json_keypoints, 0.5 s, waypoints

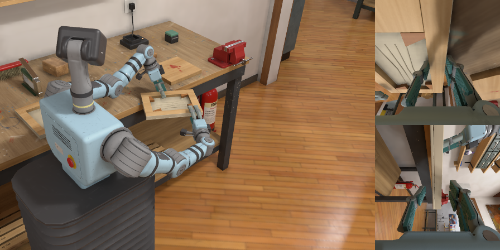R 600 98 11, 50 86 0, 0 0 100, 54. L 597 312 26, 29 -17 -94, 50 86 0, 34. Camera -447 -918 1005, 57 57 -59, 73 -68 5
{"right": {"points": [539.6, -5.6, 10.2, 599.9, 98.3, -26.2, 599.9, 98.0, 47.5]}, "left": {"points": [561.9, 333.3, 138.2, 610.9, 336.0, 25.4, 583.5, 288.9, 25.6]}}

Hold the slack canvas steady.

{"right": {"points": [545.1, 4.0, 10.4, 605.2, 107.8, -0.8, 605.2, 107.9, 20.7]}, "left": {"points": [561.1, 334.5, 139.2, 601.4, 321.2, 26.6, 591.4, 303.9, 26.8]}}
